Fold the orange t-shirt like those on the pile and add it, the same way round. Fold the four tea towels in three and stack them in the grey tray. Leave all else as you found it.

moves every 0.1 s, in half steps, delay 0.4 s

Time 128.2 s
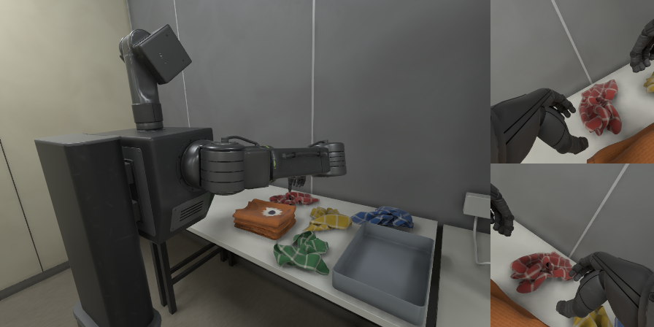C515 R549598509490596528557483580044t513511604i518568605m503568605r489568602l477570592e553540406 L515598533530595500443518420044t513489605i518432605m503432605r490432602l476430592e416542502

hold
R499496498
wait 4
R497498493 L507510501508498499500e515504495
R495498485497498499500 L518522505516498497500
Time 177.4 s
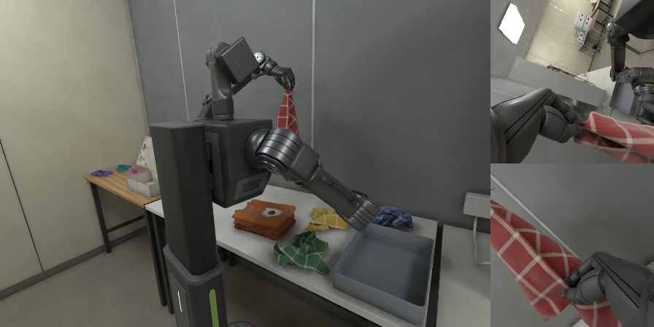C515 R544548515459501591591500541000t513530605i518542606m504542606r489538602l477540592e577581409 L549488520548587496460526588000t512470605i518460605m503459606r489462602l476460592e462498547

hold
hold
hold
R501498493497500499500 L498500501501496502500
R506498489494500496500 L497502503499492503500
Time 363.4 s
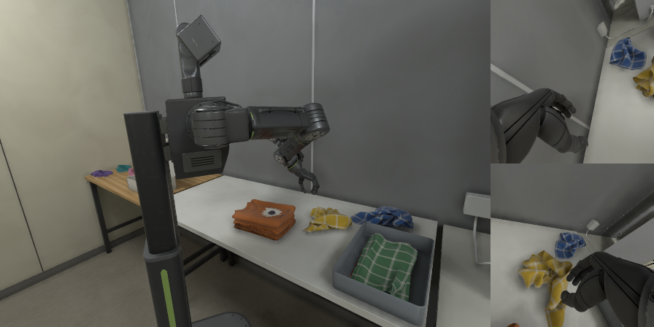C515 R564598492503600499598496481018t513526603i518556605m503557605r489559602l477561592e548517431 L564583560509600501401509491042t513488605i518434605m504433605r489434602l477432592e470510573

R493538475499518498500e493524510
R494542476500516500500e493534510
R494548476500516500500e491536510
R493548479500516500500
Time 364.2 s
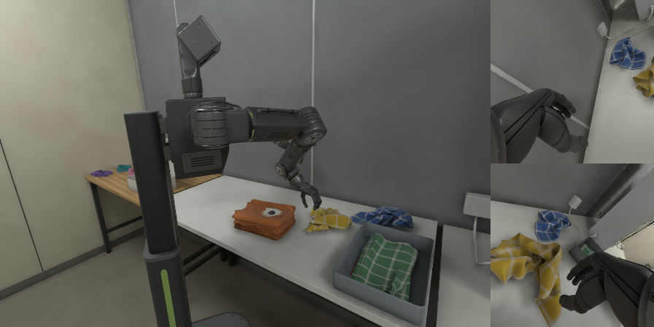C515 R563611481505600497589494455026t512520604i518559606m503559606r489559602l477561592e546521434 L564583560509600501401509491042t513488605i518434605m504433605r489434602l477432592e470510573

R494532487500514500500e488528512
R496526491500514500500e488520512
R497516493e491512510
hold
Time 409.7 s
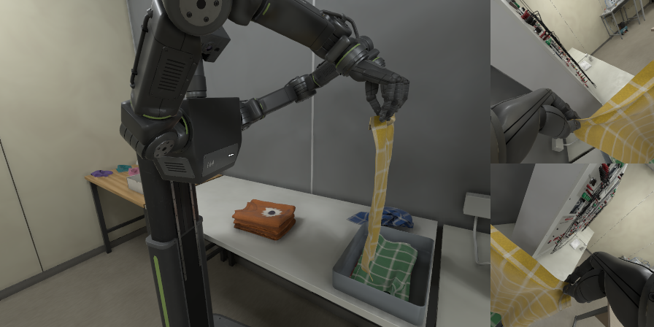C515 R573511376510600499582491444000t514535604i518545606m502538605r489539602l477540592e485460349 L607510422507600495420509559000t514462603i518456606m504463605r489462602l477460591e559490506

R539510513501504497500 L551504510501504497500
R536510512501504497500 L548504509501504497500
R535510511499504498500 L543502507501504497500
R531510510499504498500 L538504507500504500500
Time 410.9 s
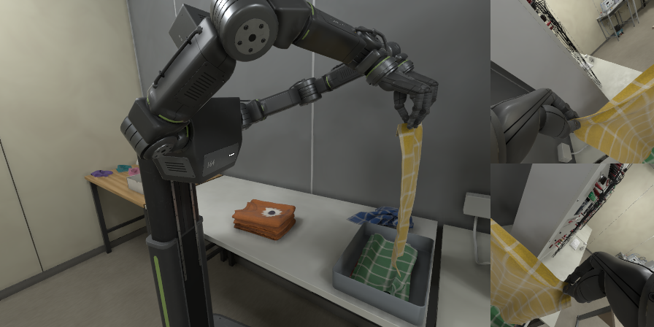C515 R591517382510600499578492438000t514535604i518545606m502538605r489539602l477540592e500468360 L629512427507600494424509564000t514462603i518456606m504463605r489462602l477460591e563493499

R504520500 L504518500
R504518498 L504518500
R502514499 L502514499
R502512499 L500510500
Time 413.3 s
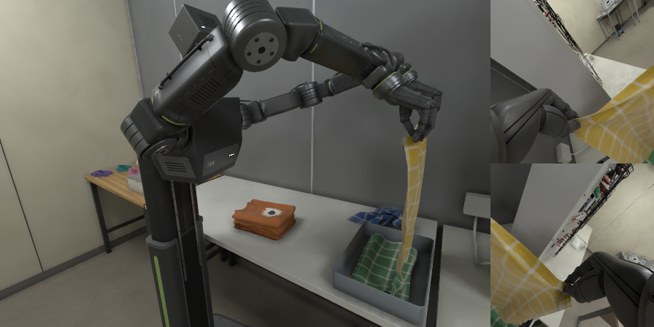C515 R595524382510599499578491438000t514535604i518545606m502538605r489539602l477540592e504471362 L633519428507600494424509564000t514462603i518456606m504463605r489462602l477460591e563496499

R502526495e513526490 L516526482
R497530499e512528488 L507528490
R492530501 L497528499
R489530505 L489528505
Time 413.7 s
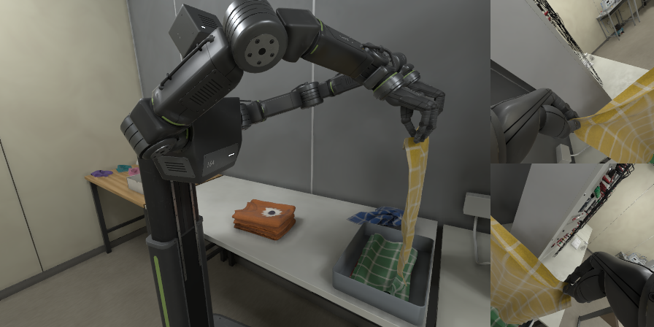C515 R595524382510600499578491438000t514535604i518545606m502538605r489539602l477540592e504472362 L635520426507600494424509564000t514462603i518456606m504463605r489462602l477460591e564497496

R484530509 L483530510
R478532514 L479534516
R473536518 L470538522
R469540523 L466540526
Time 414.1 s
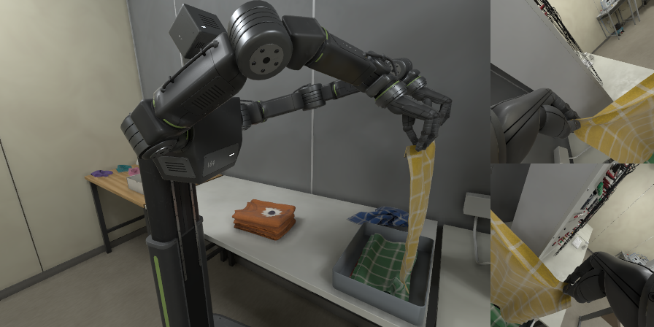C515 R596530381510600499578491438000t514535604i518545606m502538605r489539602l477540592e506476360 L637525423507600494424509564000t514462603i518456606m504463605r489462602l477460591e565499495

R466542526 L459540531
R462542528 L457542532
R460542529 L456542533e483516551
R458544529e508520492 L454542534e483512549
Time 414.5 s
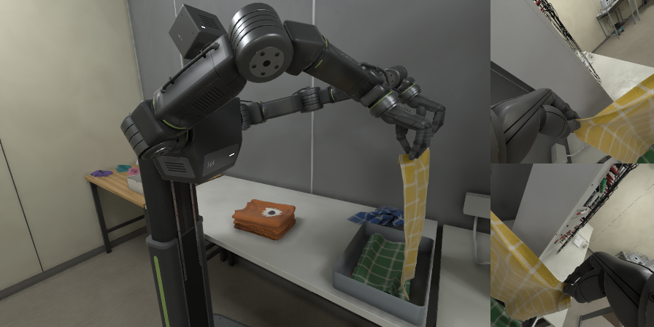C515 R593535384510599499578491438000t514535604i518545606m502538605r489539602l477540592e506476360 L634531426507600494424509564000t514462603i518456606m504463605r489462602l477460591e564502501

R459544531 L455544536
R459546531 L455544536
R461546530 L455546536
R461546530 L455544536
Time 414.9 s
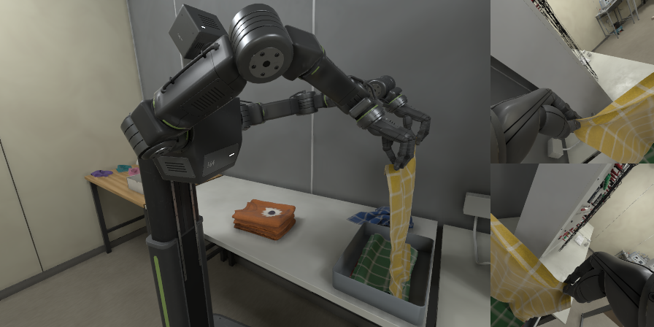C515 R588542388510599498578491438000t514535604i518545606m502538605r489539602l477540592e506476360 L629537431508600494424510564000t514462603i518456606m504463605r489462602l477460591e562505508

R461546530 L455544536
R460544529 L455544536
R464542527 L459542531
R469538523 L466540526
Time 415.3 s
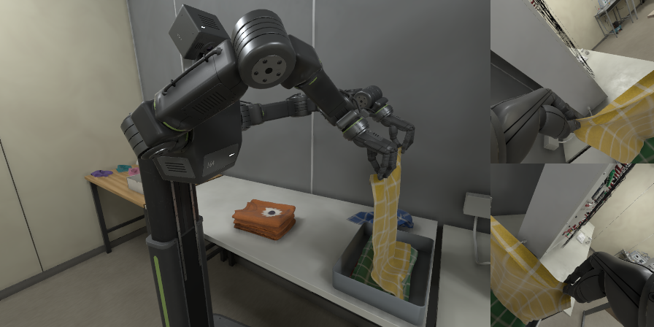C515 R582550393510599498578491438000t514535604i518545606m502538605r489539602l477540592e508479359 L621545437508600494424510564000t514462603i518456606m504463605r489462602l477460591e557508518

R475536518 L473534518
R482530513 L480530513
R488522508 L485520507
L493510503501500502500
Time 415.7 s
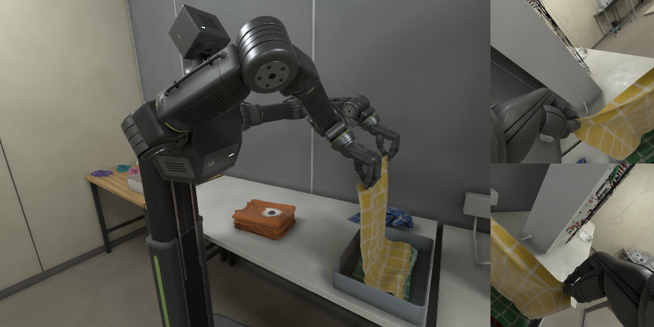C515 R577556397510599498578491438000t514535604i518545606m502538605r489539602l477540592e509481360 L615552442507600494424510564000t514462603i518456606m504463605r489462602l477460591e554510524

hold
hold
hold
hold
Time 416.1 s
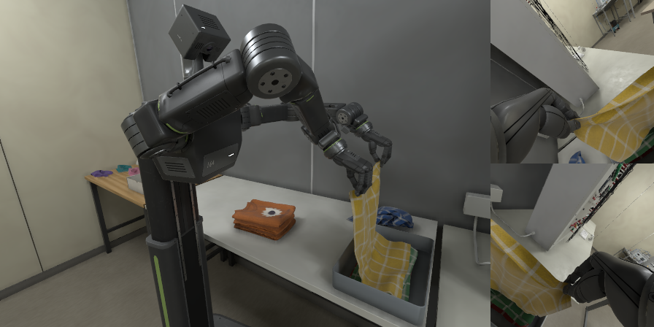C515 R574562400510599499578491438000t514535604i518545606m502538605r489539602l477540592e510483362 L612557445507600494424509564000t514462603i518456606m504463605r489462602l477460591e552512527

L496498500
hold
hold
hold
hold
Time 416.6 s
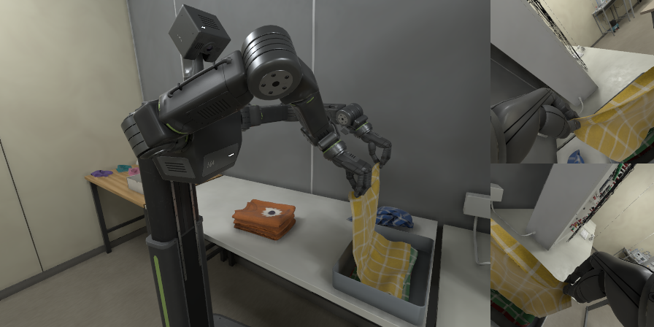C515 R573562400510599499578491438000t514535604i518545606m502538605r489539602l477540592e511484362 L612558445506600494424509564000t514462603i518456606m504463605r489462602l477460591e552512527

hold
R492506501e506518493 L500506496
R489516505e509528490 L504516494
R491526504e510538489 L510526489
R499530498e511540491 L515530485
R509534490 L520534480
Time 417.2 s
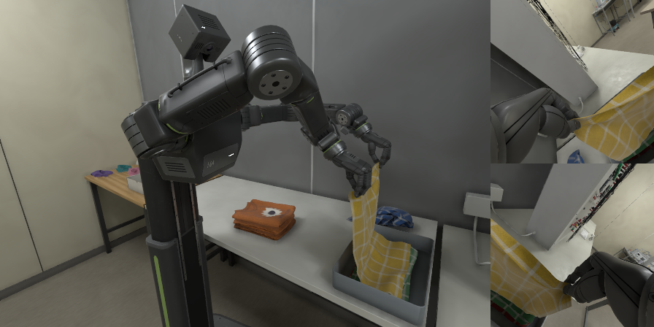C515 R573563400510599498578491438000t514535604i518545606m502538605r489539602l477540592e511484362 L612558445506600494424509564000t514462603i518456606m504463605r489462602l477460591e552512527

R516538482 L524538474
R525542473 L528542470
R532546468 L532546468
R535548465 L534546467e528512450
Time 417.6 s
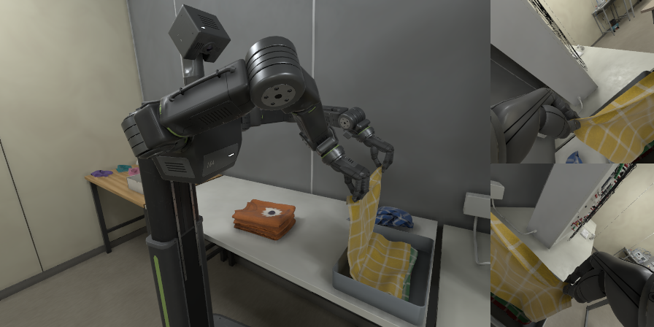C515 R573566401510599498578491438000t514535604i518545606m502538605r489539602l477540592e512488360 L614562444506600494424508564000t514462603i518456606m504463605r489462602l477460591e553513525

R537548464 L534548467
R537548464 L534546467
R537548464e506564489 L534548467
R537548464e505574487 L533546466
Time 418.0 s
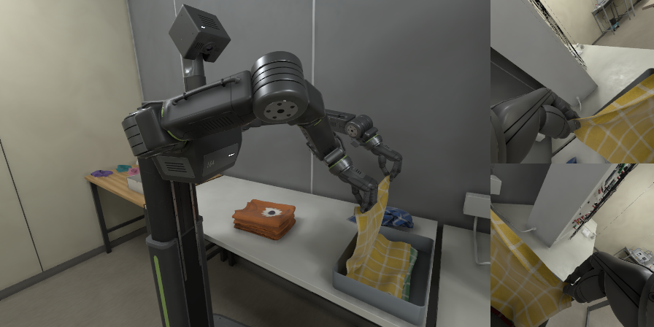C515 R578575396510600499578492438000t514535604i518545606m502538605r489539602l477540592e514496359 L620570438506600494424508564000t514462603i518456606m504463605r489462602l477460591e558516518

R537548464e499578483 L533548466
R536548462 L535546465
R537548464 L534548467
R534544467e498564501 L533544470
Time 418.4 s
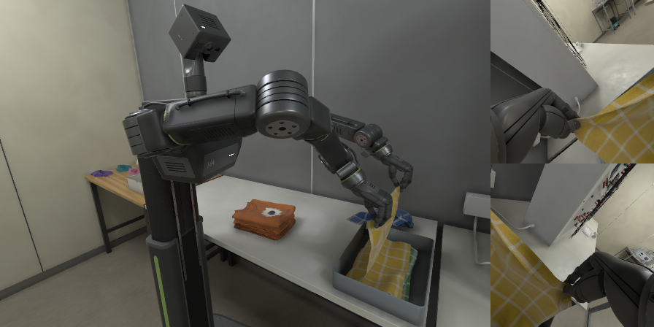C515 R585583391509600499578492438000t514535604i518545606m502538605r489539602l477540592e515505358 L626578433506600494424508564000t514462603i518456606m504463605r489462602l477460591e562518510

R531542471 L527542473
R524538474 L523536477
R517534479 L516532482
R511528486 L510526487
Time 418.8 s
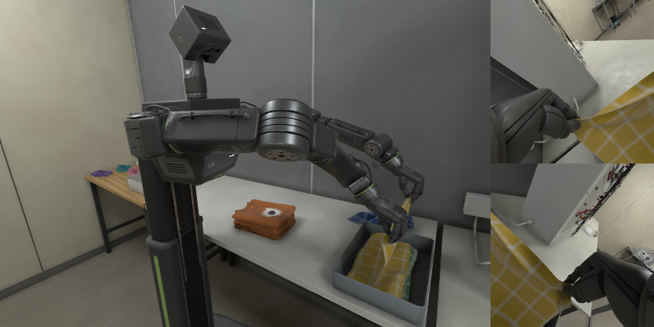C515 R591590385509600499578492438000t514535604i518545606m502538605r489539602l477540592e515515357 L632586428506600494424508564000t514462603i518456606m504463605r489462602l477460591e564523501

R507520490 L503522492
R502512495 L500512496
hold
hold
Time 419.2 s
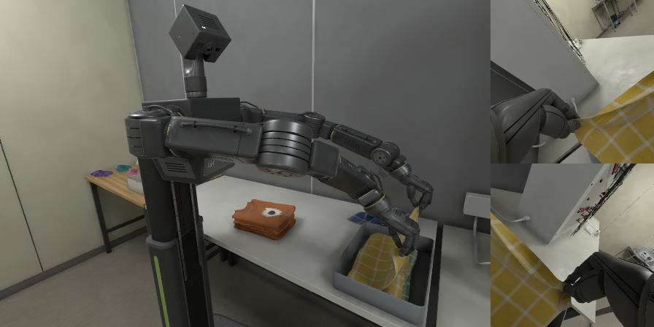C515 R595596382510600499578492438000t514535604i518545606m502538605r489539602l477540592e515521358 L635591425506600494424508564000t514462603i518456606m504463605r489462602l477460591e565526495

hold
L496498500
R497502499 L496500500
R504510494 L499512498
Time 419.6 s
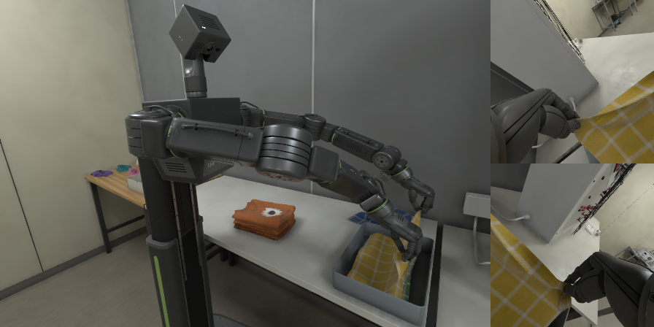C515 R596598381510599498578491438000t514535604i518545606m502538605r489539602l477540592e515523359 L636594424506600494424509564000t514462603i518456606m504463605r489462602l477460591e565527493

R509522490e495536509 L500526496
R507528490e496546511 L500534496
R500528496e492546506 L496532500
R489526505503500501500e492538501 L483530510503500501500
R476524515504500505500 L470526522506500504500
R464522527509500509500 L459524531508500508500
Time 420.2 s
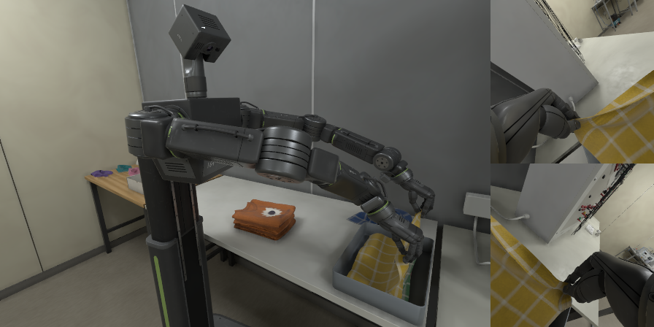C515 R597600381510600499578491438000t514535604i518545606m502538605r489539602l477540592e515525359 L636596424506600494424508564000t514462603i518456606m504463605r489462602l477460591e565529491

R456522535509500511500 L451524537509502511500e497494528
R452524539511500515500 L445528544513500514500
R447528543513500514500 L442532546513500514500
R443530545513500514500 L441538548514500516500
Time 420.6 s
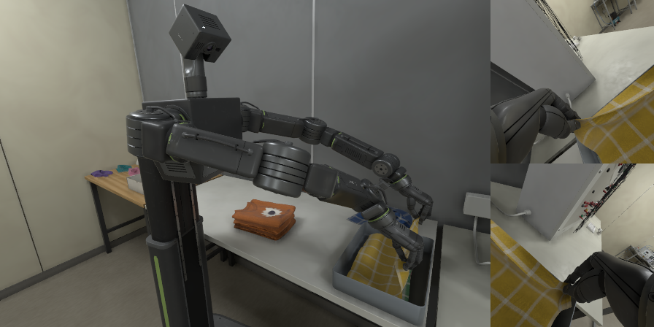C515 R596605381509600500578493438000t514535604i518545606m502538605r489539602l477540592e514531359 L635601425505600495424507564000t514462603i518456606m504463605r489462602l477460591e565531491

R443532545513500514500 L441544548513500514500
R447532543510500513500 L444546542510500513500
R453534536509500511500 L452546539509500511500
R462530528506500508500 L460542529
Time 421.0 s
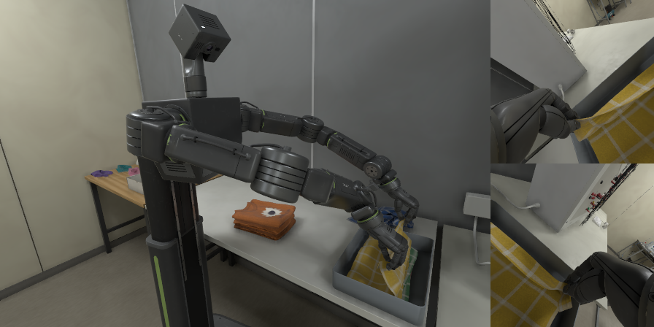C515 R589609387502600505578502438000t514536604i518545606m502538605r489539602l477540592e513533358 L627606432499600501424498565000t514462603i518456606m504463605r489462602l477460591e564530497

R473526518 L470534522
R488524508500500500500 L480526513500502500500
R501522497496500495500e502510514 L488520508496502495500
R507524490491500491500e504510518 L493514503493500490500
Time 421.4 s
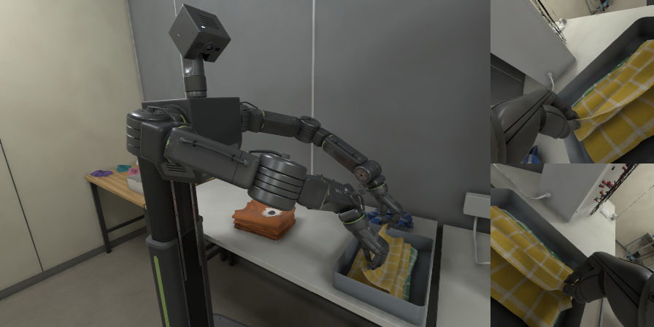C515 R580615395494599512578512438000t514536604i518545606m502538605r489539602l477540592e511538358 L618614440491599508424488564000t514462603i519456606m504462605r489462602l477460591e562532503

R510520489491500489500 L495510502491500489500
R507514490493500490500
L496500500496500495500
R498502496498500496500
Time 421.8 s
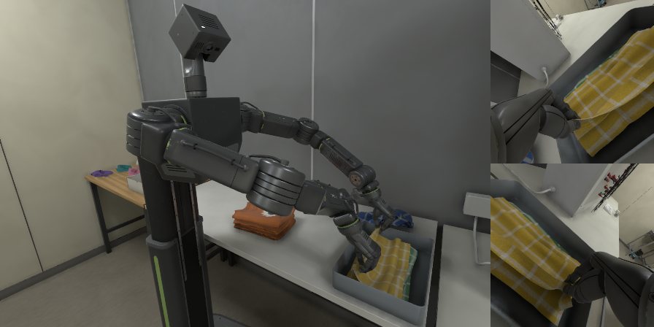C515 R578619396494599511578512438000t514536604i518545606m502538605r489539602l477540592e511540360 L615619442491599507425489565000t514462603i519456606m504463605r489462602l477460591e561534505

hold
hold
R497498499
R499490498499500498500 L498490496499500498500
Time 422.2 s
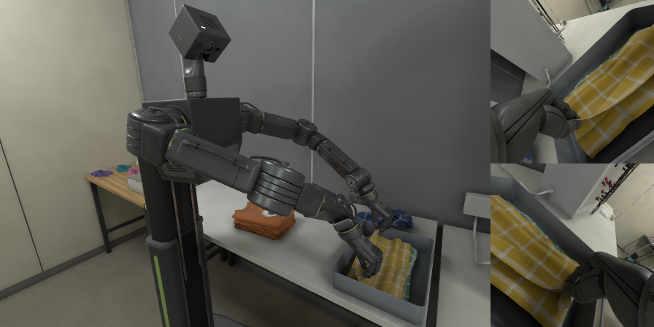C515 R580621395499600508578506438000t514536604i518545606m502538605r489539602l477540592e511540361 L615620443495600504424494565000t514462603i518456606m504463605r489462602l477460591e560534506

R501478497 L505476491498500496500e505486496
R507460490496500495500 L514454483496500495500
R516444482495500494500 L529436472495500494500
R527434473492500492500 L541426460492500492500
R542428462491500491500 L552422450491500491500
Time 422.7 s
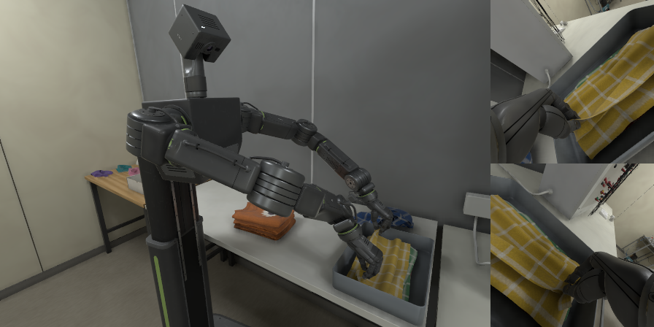C515 R580621395499600507578505438000t514536604i518545606m502538605r489539602l477540592e511541361 L615620442496600503424495565000t514462603i518456606m504463605r489462602l477460591e560535506

R550434454491500491500 L558430444491500491500
R554442450493500490500e507470497 L562440442491500491500
R551460451493500490500e509480505 L559460445493500490500
R546478455494500492500 L552478450494500492500
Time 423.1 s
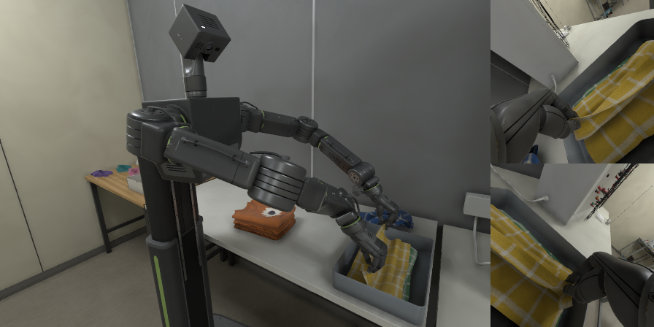C515 R583614392502600505578501438000t514536604i518545606m502538605r489539602l477540592e512536358 L619612439499600501424499565000t514462603i518456606m504463605r489462602l477460591e561531505

R538498463495500494500 L541496460495500494500
R527512473 L528512470
R515522485e498530521 L516522482498500496500
R502528495e494534516 L504526494
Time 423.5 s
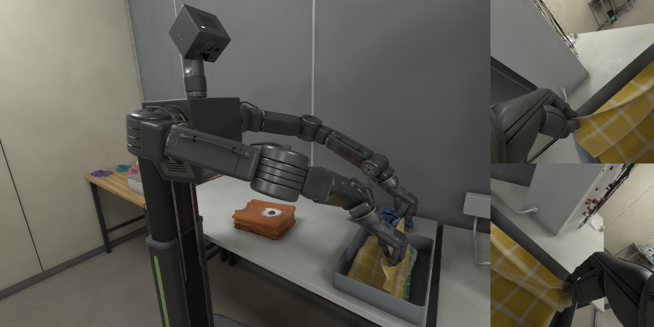C515 R591605385507600501578495438000t514535604i518545606m502538605r489539602l477540592e513532357 L629602430504600496424505565000t514462603i518456606m504463605r489462602l477460591e564529498

R489530505502500499500e494540511 L490530507502500499500
R478530514503500503500e489538505 L477530517503500503500
R467528524505500506500e487534499 L464530527508500508500
R457528532509500511500 L452530535509500511500
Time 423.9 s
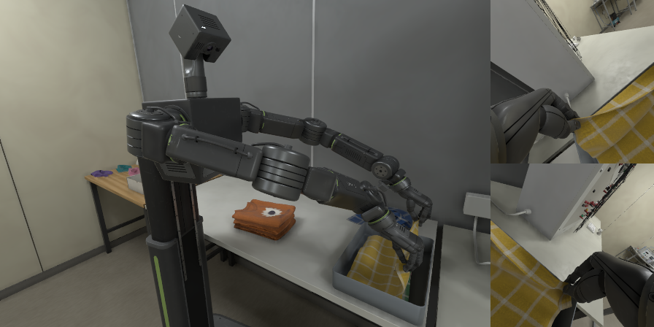C515 R597606380510600499578492438000t514535604i518545606m502538605r489539602l477540592e513533360 L636603424506600494424508565000t514462603i518456606m504463605r489462602l477460591e565532489

R452530539510500513500 L446532541512500512500e495494533
R449530542513500514500 L442536548513500514500e495494533
R445532544513500514500 L439538549513500514500
R445530544513500514500 L437540550513500514500
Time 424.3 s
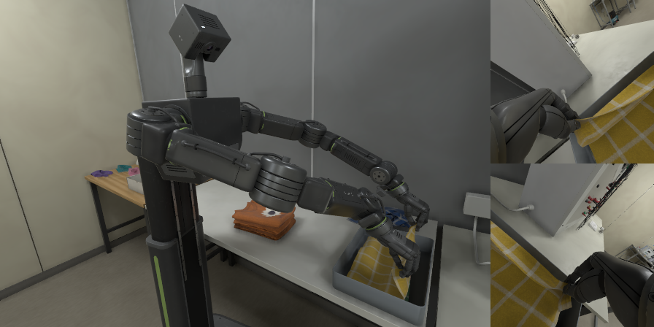C515 R595611382508600500578494438000t514535604i518545606m502538605r489539602l477540592e512539360 L634608426505600496424506565000t514462603i518456606m504463605r489462602l477460591e564534490

R447528543511500515500 L441540548513500514500
R450526540510500513500 L443536545510500513500
R461518530507500510500 L455528536509500509500
R475510518
